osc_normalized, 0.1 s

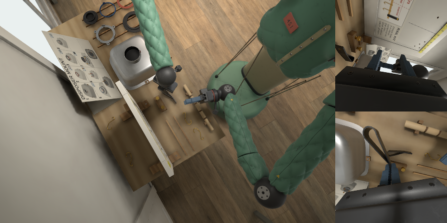R 633 -163 148, 1 -5 -100, -44 89 -6, 4. L 578 -35 165, 95 -30 3, 0 11 99, 50. Base. Camera 769 112 1261, -7 -14 -99, -86 51 -1

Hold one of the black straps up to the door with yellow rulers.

[0.042, 0.019, 0.039, -0.006, -0.002, -0.117, 0.99, 0.000, 0.000, 0.000, 0.000, 0.000, 0.000, 0.09, 0.000, 0.000, 0.000]
